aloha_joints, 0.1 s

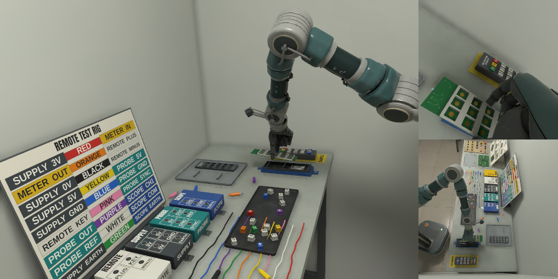R joints 140 38 98 120 0 8 -91, -12 -592 81, 6 -10 -99, -97 -26 -3, 33, tips 15 12 124, 15 77 125, 7 44 66, -10 41 59, -21 40 53. Torso joints 631. Base. Camera 1039 26 561, -70 -64 -32, -64 76 -10
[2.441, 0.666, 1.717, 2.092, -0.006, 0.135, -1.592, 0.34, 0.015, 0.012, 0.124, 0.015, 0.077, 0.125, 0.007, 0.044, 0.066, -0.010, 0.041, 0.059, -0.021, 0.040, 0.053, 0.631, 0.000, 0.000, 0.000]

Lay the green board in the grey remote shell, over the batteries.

[2.508, 0.704, 1.641, 2.239, -0.032, -0.053, -1.612, 0.19, 0.015, 0.019, 0.124, 0.015, 0.070, 0.124, 0.007, 0.044, 0.066, -0.010, 0.041, 0.059, -0.021, 0.040, 0.054, 0.631, 0.000, 0.000, 0.000]
